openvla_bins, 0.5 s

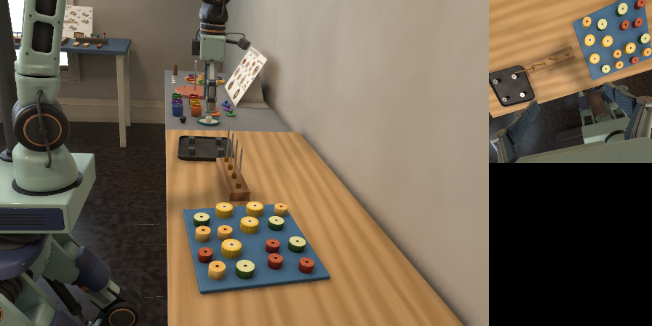R -95 -157 1044, -9 90 42, 13 43 -90, 138. Base. Camera 578, 9 -90 -42

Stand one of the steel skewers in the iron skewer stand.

128 128 128 128 128 128 255 143 167 136
